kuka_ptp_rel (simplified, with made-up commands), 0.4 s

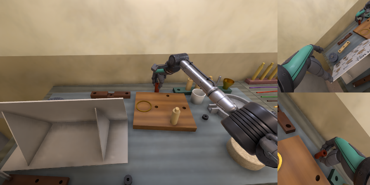R joints 74 17 -44 49 48 -62 -2, 736 -157 67, 0 0 -100, 94 34 0, 18, tips 15 31 124, 24 65 125, 6 62 125, -9 40 62, -21 39 56. L joints 87 63 -20 104 80 -115 19, 442 351 414, 0 0 -100, -99 17 0, 96, tips 15 12 123, 24 -105 124, 6 -106 125, -10 -40 66, -21 -39 60. Torso joints 214. Base. Head -4 29. Camera 162 -6 475, 78 -6 -62, -7 -100 1

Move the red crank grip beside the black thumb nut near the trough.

R: PTP_REL {A1 -2.23, A2 9.83, A3 0.24, A4 17.14, A5 2.83, A6 -7.52, A7 5.59}
R: GRIP(2.6)
R: SET_thumb({thumb_x 0.7, thumb_y 2.1, thumb_z -0.5})
R: SET_ring({ring_x -0.9, ring_y 0.0, ring_z -2.5})
R: SET_little({little_x -0.5, little_y -0.2, little_z -1.5})
L: PTP_REL {A1 0.33, A2 -0.17, A3 -0.09, A4 -0.08, A5 -0.06, A6 -0.20, A7 0.05}
